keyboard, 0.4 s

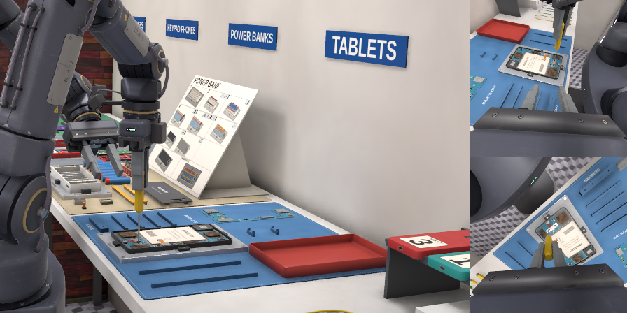R -163 315 1412, 0 100 0, 18 0 98, 15. L -249 329 1574, 44 63 -64, -82 0 -57, 40. Base. Camera 1301, 1 18 98, 100 -4 0

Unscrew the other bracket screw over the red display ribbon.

R> f4 q14 x15
